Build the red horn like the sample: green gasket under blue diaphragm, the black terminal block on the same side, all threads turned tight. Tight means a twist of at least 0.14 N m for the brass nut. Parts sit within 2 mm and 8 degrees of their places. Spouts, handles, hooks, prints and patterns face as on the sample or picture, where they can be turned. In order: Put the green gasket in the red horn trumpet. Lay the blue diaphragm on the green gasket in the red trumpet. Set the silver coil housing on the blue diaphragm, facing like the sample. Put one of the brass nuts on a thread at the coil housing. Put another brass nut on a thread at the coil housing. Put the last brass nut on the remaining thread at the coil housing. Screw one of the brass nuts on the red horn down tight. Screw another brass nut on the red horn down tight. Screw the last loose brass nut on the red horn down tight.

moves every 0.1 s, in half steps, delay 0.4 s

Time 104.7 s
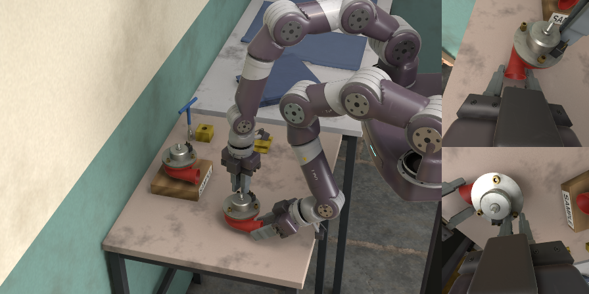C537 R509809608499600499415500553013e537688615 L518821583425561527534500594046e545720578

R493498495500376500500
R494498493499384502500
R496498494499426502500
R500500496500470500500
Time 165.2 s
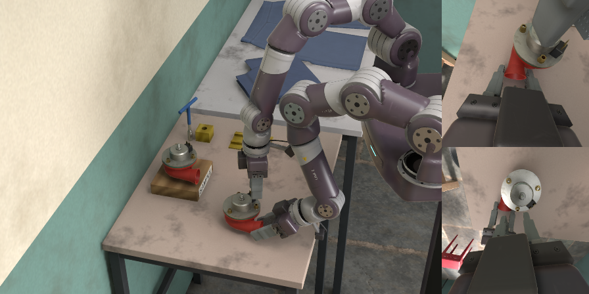C537 R520797591499600500500500600034e548676604 L518821582426561527534501594046e545720578

R502498501
hold
hold
hold
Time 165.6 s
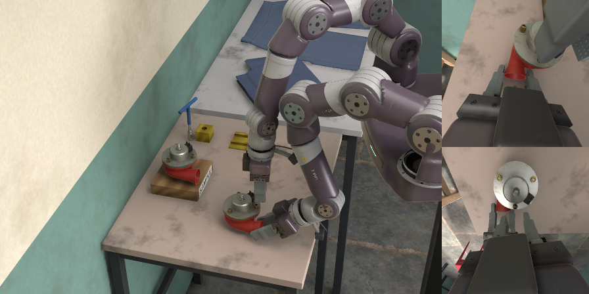C537 R522800591500600500513500599034e548678604 L518821582426561527534501594046e545720578

R502502501500490500481
R501508503500476500500
R500520504500456500500
R499528508500440500500
R501530509500434500500
R501528507500438500500
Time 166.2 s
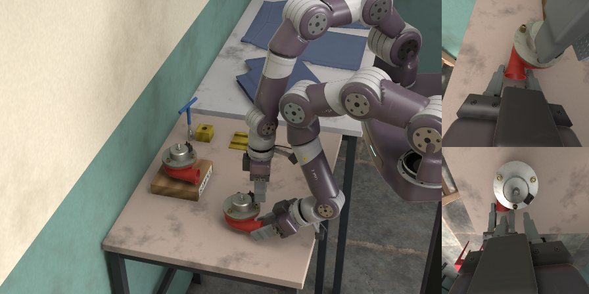C537 R522800592500600500510500600032e548678604 L518821582426561527534501594046e545720578

R500522504500452500500
R501514503500478500485
R501506496500534500500
R503502493500590500500
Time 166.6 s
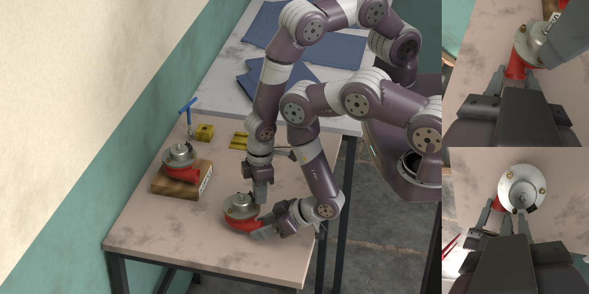C537 R521805593500600500472500596015e546683604 L518821582426561527534501594046e545720578

R504502491500618500500
R500502489500626500500
R497502490498626499500
R496502490497626501500
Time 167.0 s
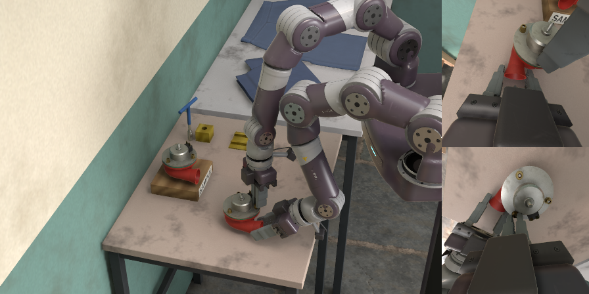C537 R521808593500600500461500592008e545686604 L518821582425561527534501594046e545720578

R495502491499626502500
R494502493500610500510
R499502497497528501505
R506500502499438502500
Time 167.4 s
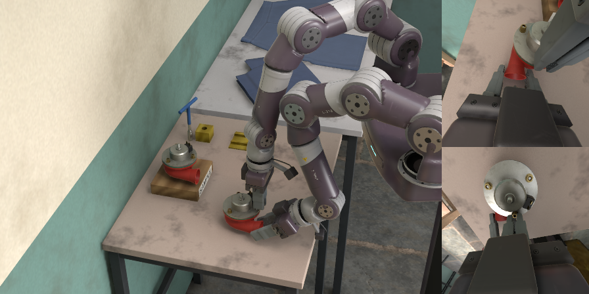C537 R521808591500600500543500590008e545686602 L518821582425561527534501594046e545720577

R510496508499388502500
R510498508500378500500
R506498511500376500500
R504498510500376500500
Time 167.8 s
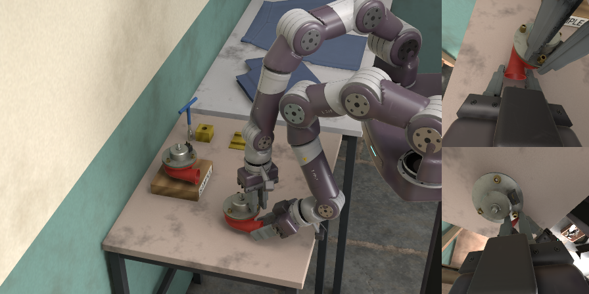C537 R520809590500600500588500548013e545687602 L518821582425561527534501594046e545720578

R500498511500376500500
R501498509502392501487
R501498503502474501500
R504498495500564500500
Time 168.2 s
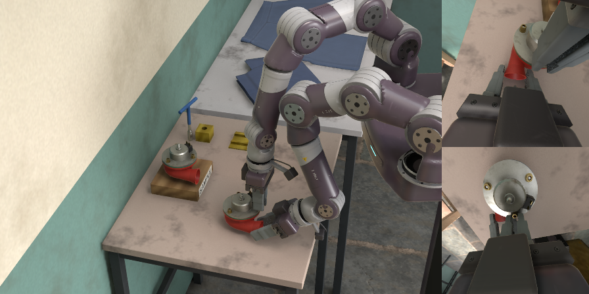C537 R522809592500600500524500597013e545686603 L518821582425561527534501594046e545720578

R504498491500614500500
R502498490500624500500
R500498489500624500500
R497498490498624499500
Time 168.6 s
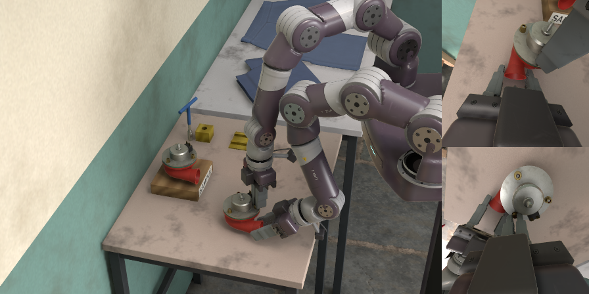C537 R521809593500600500462500593009e545686604 L518821582425561527534501594046e545720578

R495498491498624499500
R494498493498608499510
R501498498499526502504
R507498503499434502500
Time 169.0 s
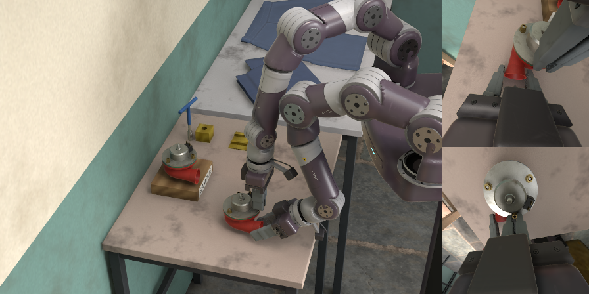C537 R521809591500600500544500590009e545686602 L518821582426561527535500594046e545720577

R510498506500386500500
R508498507500378500500
R505500509500376500500
R503500510500374500500
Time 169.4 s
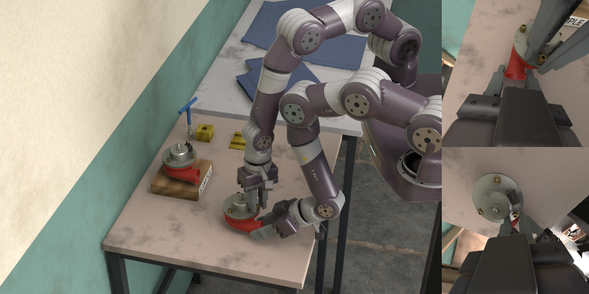C537 R520809590500600500588500547013e545687602 L518821582426561527535501594046e545720578

R502498512500376500500
R501498509500392500487
R503498503500476500500
R504500495502564501500
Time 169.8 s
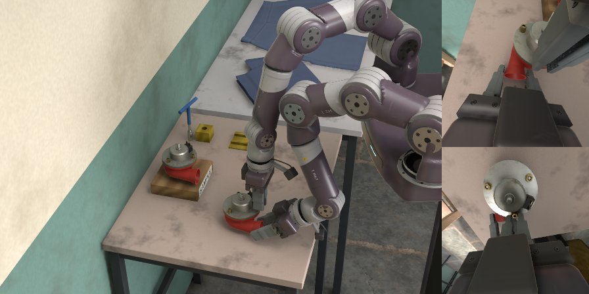C537 R522809592500600500524500597013e545686603 L518821582426561527535501594046e545720578

R504500491500614500500
R502498490500626500500
R500498489500624500500
R497498490498624499500
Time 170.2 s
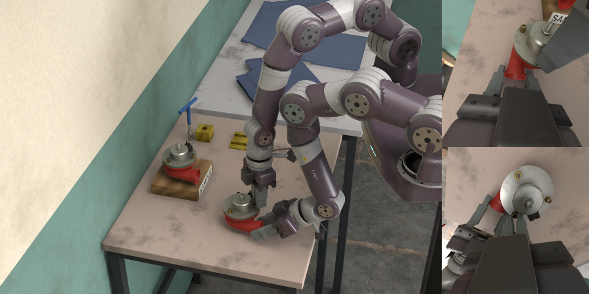C537 R521809593500600499462501593009e545686604 L518821582425561527534501594046e545720578

R495498491498624499500
R494498493498608499510
R501498498500524500504
R507500503500434500500
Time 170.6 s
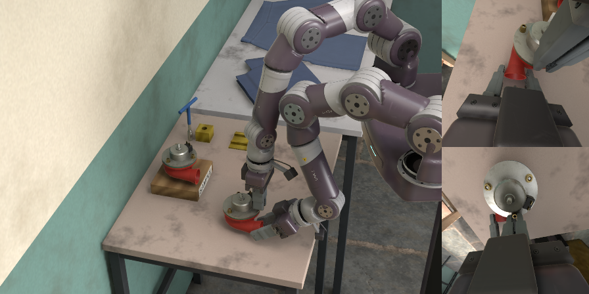C537 R521809591500600500545500589009e545686602 L518821582426561527535500594046e545720577

R510500506500386500500
R508498507500376500500
R505498509499378502500
R503498510500376500500
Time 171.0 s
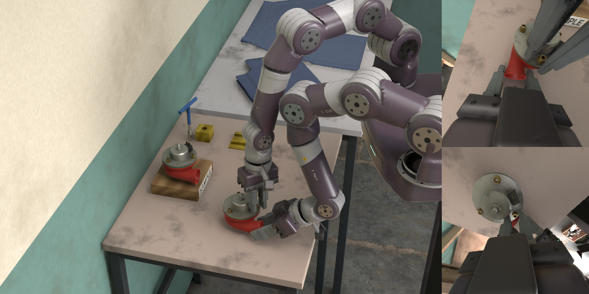C537 R520809590500600500588500547013e545687602 L518821582426561527535501594046e545720578

R502498512500376500500
R501498509500392500487
R501498503500474500500
R504498495500564500500
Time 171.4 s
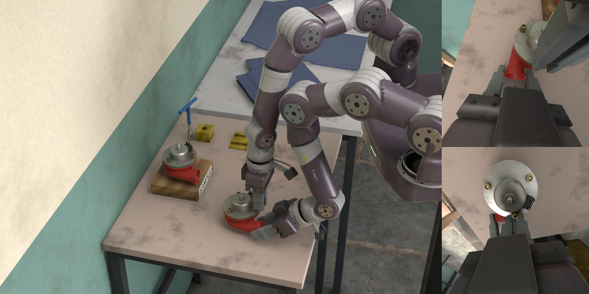C537 R522809592500600500524500597013e545686603 L518821582426561527535501594046e545720578

R504498491500612500500
R501498487500624500500
R498498488500624500500
R496498490498626499500
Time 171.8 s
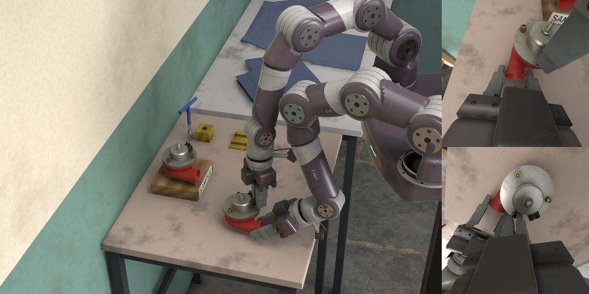C537 R521809593500600499463501593008e544686604 L518821582426561527535501594046e545720578

R495498491498624499500
R494498493500606500510
R499498497500526500505
R506498502497436501500
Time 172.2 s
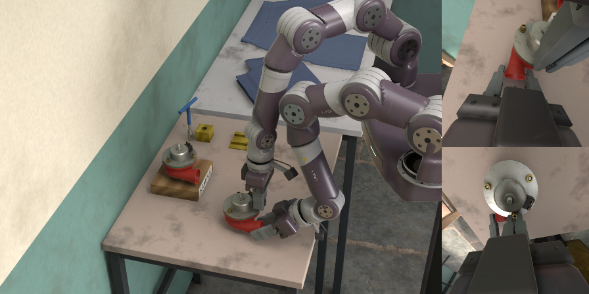C537 R521809591500600500544500590008e545686602 L518821582426561528535500594046e545720577

R510498506497386501500
R510500508500376500500
R507500509502376501500
R504498510502376501500
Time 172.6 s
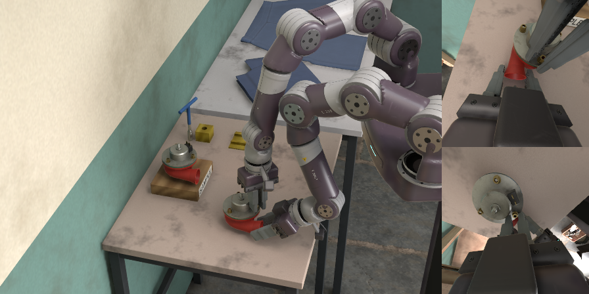C537 R520809590500600500588500547013e544687602 L518821582426561527535500594046e545720577

R502498512500376500500
R500498511500384500500
R500498506500426500500
R502498501500470500500
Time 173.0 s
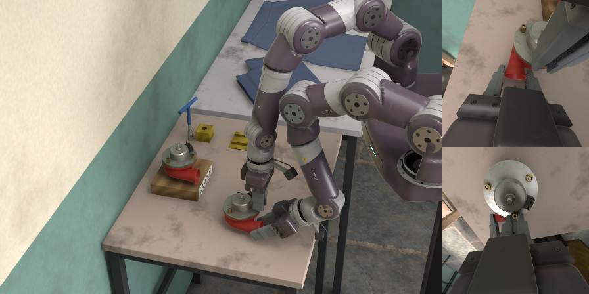C537 R522809592500600500524500597013e545686603 L518821582426561527535500594046e545720577

hold
hold
R501498496502550501487
R503500493500600500500
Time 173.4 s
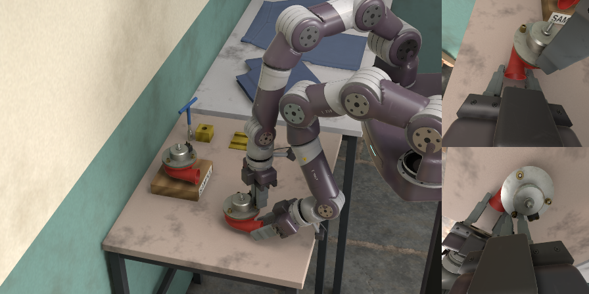C537 R521809594500600499450501587013e544686604 L518821582426561527535500594046e545720577

R503500488500622500500
R500500489500624500500
R498500488500624500500
R496500490498624499500
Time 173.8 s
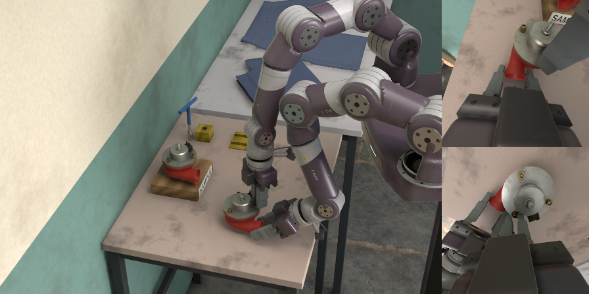C537 R521809593500600500459500591010e544686604 L518821582426561527535501594046e545720577

R495500491497624501500
R494500493499608502510
R499500497499526502504
R506498502500434500500
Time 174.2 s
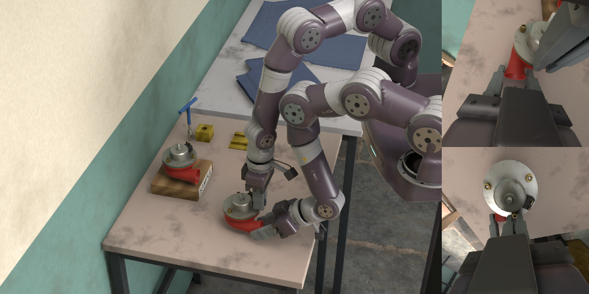C537 R521809591500600500545500590009e545686602 L518821582426561527535500594046e545720577

R510498508500386500500
R509498510500376500500
R507498509500374500500
R504498510500376500500
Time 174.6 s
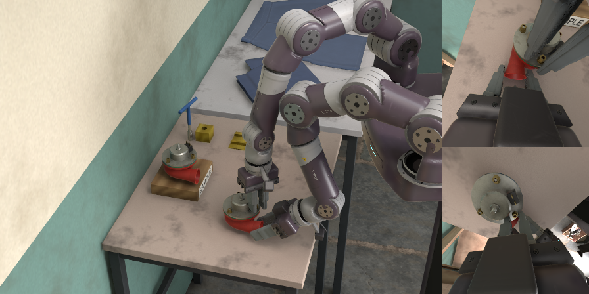C537 R520809590500600500589500546019e544687602 L518821582426561527535500594046e545720577

R502498512500376500500
R501498509500392500487
R502498501500474500500
R502500494500564500500
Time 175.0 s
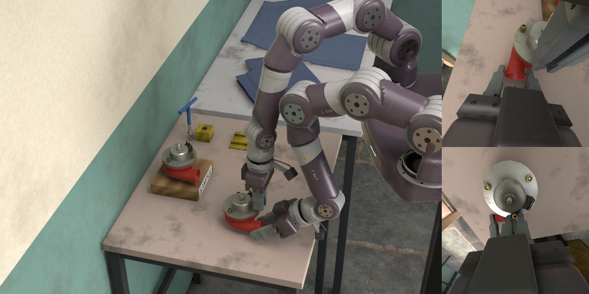C537 R522809592500600500524500597013e544686603 L518821582426561527535500594046e545720577

R502498490500614500500
R500498489500622500500
R498498488500624500500
R496498490500624500500
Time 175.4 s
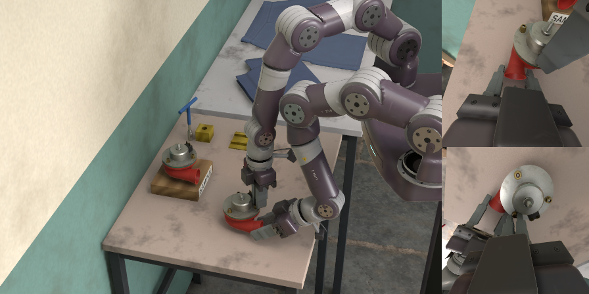C537 R521809593500600499462501593009e544686604 L518821582425561527535501594046e545720578

R495498491497624501500
R494498493497608501510
R499498497499526502505
R506498502500434500500
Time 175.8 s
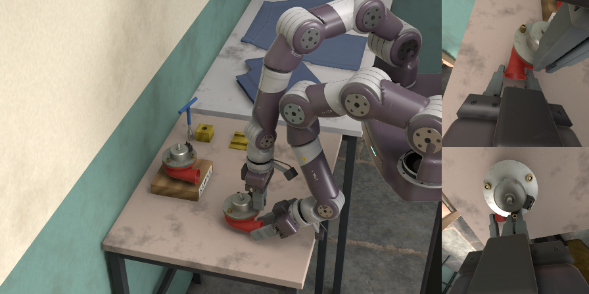C537 R521809591500600500545500589009e544686602 L518821582426561528535500594046e545720577

R510498506500386500500
R510500508500376500500
R507500509500376500500
R504498510500374500500
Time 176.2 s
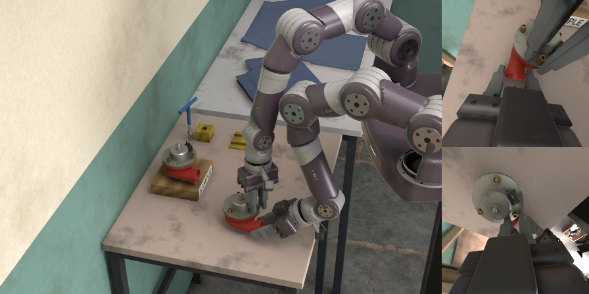C537 R520809590500600500588500547013e544687602 L518821582425561527535500594046e545720577

R502498512500376500500
R501498509500394500486
R502498501500476500500
R502498494502564501500
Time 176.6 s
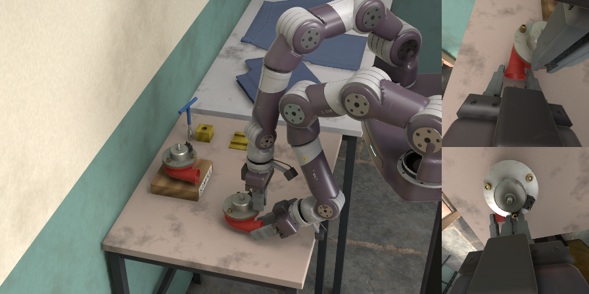C537 R521809592500600500524500597014e544686603 L518821582426561527535500594046e545720577

R502498490502614501500
R500498489500622500500
R498498488497626501500
R496498490499624502500
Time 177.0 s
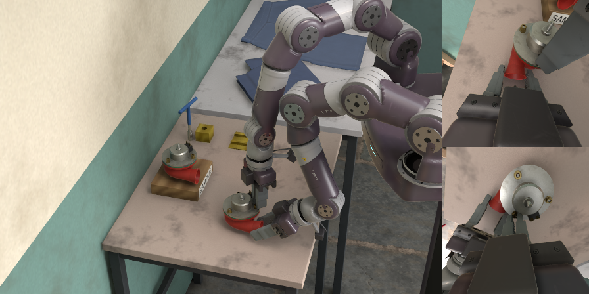C537 R522809593501600499463501593008e544686604 L518821582426561527535500594046e545720577

R495498491500624500500
R494498493499608502510
R499498497499526502505
R506498502499434502500
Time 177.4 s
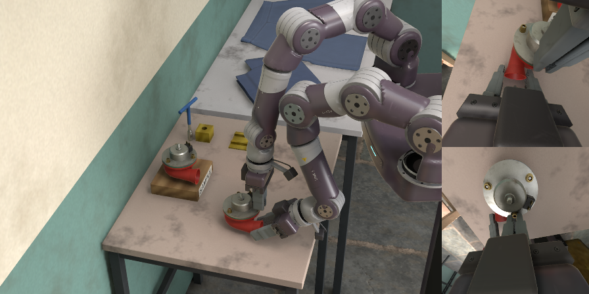C537 R521809591500600500544500590008e544686602 L518821582426561528535500594046e545720577

R510498506500386500500
R510498508500376500500
R506498511500376500500
R504498510500376500500
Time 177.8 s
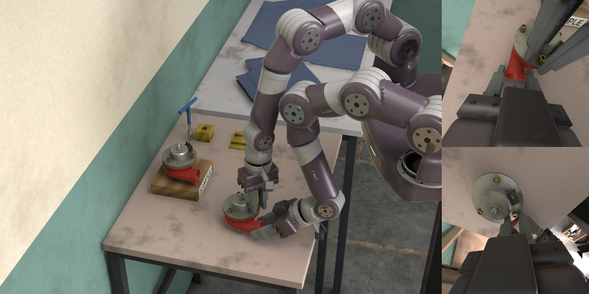C537 R520809590500600500588500547013e544687602 L518821582426561527535500594046e545720577

R502500512500378500500
R501500509502394501487
R502498501502476501500
R502498494500564500500
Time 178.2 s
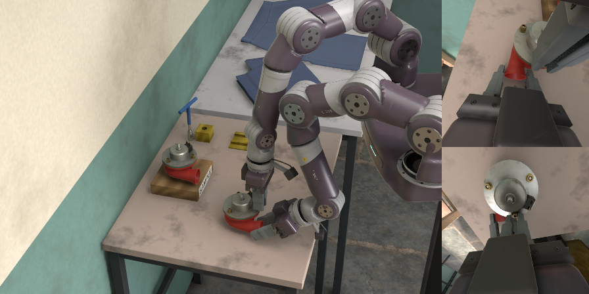C537 R521809592500600499523501597013e544686603 L518821582426561527535500594046e545720577

R502498490500614500500
R500498489500624500500
R498498488500624500500
R496498490498622499500
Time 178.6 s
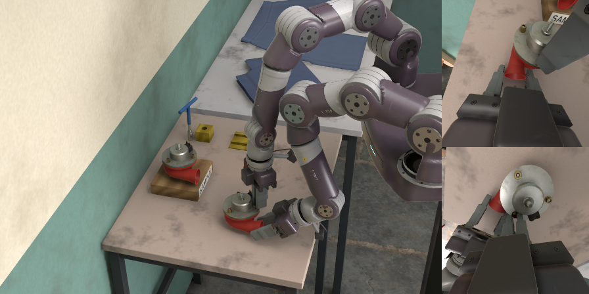C537 R522809593500600500463500593009e544686604 L518821582426561527535500594046e545720577

R495498491497624501500
R494498493499610502510
R499498497499526502504
R506496502500434500500
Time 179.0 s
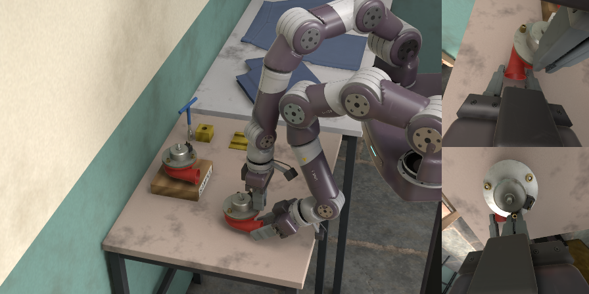C537 R521809591500600500544500590009e544687602 L518821582426561528535500594046e545720577

R510498506500386500500
R510498508500376500500
R507498509500376500500
R504498510500374500500
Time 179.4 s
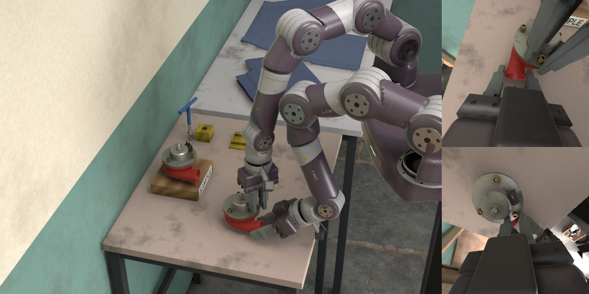C537 R520809590500600500588500547013e544687602 L518821582426561527535500594046e545720577

R502500512500376500500
R501500509500392500487
R502498501500474500500
R502498494500564500500
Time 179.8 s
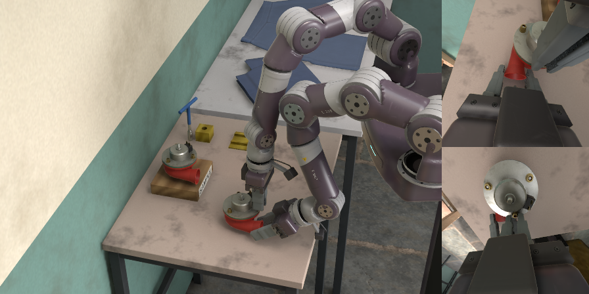C537 R522809592500600500524500597013e544686603 L518821582426561527535500594046e545720577

R502498490500612500500
R500498489500624500500
R498498488500626500500
R497498490500624500500
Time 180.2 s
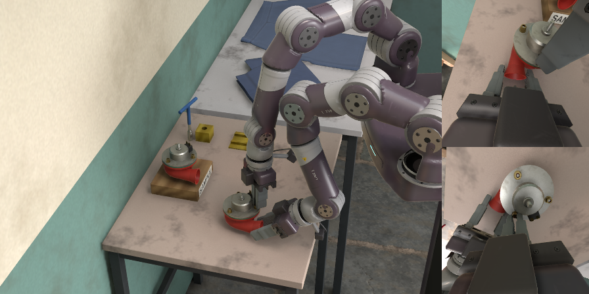C537 R521809593501600499463501593009e544686604 L518821582426561527535500594046e545720577

R495498491500624500500
R494498493500606500510
R501498498499524502505
R507498503499436502500
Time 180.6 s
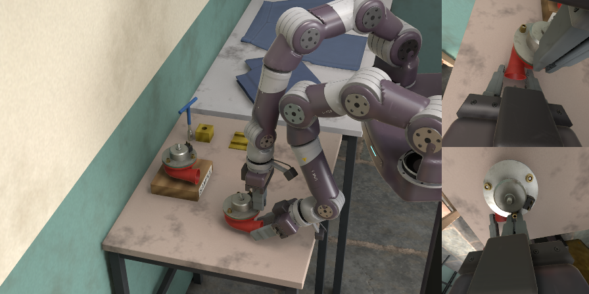C537 R521809591500600500544500590009e544686602 L518821582426561528535500594046e545720577

R510498506500386500500
R508498507501376498500
R507498509500376500500
R504498510500378500500
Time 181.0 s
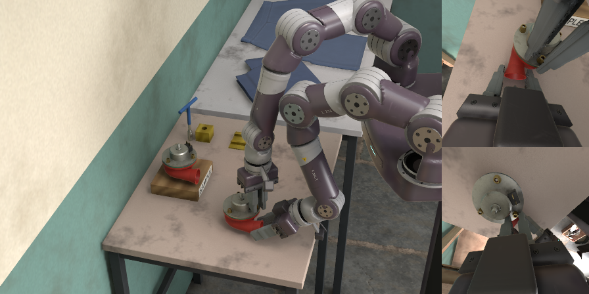C537 R520809590500600500588500547014e544687601 L518821582426561527535500594046e545720577

R502498512500376500500
R500498511500384500500
R500498506500424500500
R501498503502470501500
